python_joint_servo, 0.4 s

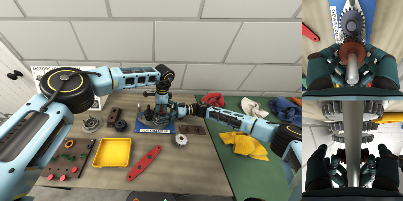R joints 62 53 -89 87 -4 50 -24, 498 -75 121, 8 99 -8, -100 8 0, 112, tips 19 -66 131, 19 66 131, -19 68 130, -19 -68 131. L joints 103 -4 -109 63 -69 79 59, 499 -69 126, 0 0 -100, 100 -8 0, 57, tips 19 35 131, 19 -38 131, -19 -39 131, -19 38 131. Torso joints 717. Base. Head -2 45. Camera 137 -5 560, 71 -3 -71, -4 -100 0
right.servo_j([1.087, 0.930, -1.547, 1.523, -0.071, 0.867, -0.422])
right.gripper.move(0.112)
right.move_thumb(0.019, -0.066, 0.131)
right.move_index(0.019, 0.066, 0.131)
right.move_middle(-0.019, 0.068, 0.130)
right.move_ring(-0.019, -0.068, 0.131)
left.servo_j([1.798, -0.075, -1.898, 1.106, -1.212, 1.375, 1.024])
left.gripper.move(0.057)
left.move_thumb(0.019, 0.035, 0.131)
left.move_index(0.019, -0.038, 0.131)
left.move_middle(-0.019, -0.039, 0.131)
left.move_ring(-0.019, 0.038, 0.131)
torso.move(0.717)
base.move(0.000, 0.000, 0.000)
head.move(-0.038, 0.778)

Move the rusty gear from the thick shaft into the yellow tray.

right.servo_j([1.088, 0.928, -1.547, 1.529, -0.073, 0.859, -0.420])
right.gripper.move(0.090)
right.move_thumb(0.019, -0.044, 0.134)
right.move_index(0.019, 0.054, 0.134)
right.move_middle(-0.019, 0.065, 0.131)
right.move_ring(-0.019, -0.064, 0.131)
left.servo_j([1.802, -0.073, -1.896, 1.108, -1.209, 1.378, 1.034])
left.gripper.move(0.042)
left.move_thumb(0.018, 0.009, 0.124)
left.move_index(0.019, 0.003, 0.118)
left.move_middle(-0.019, 0.003, 0.117)
left.move_ring(-0.019, -0.004, 0.117)
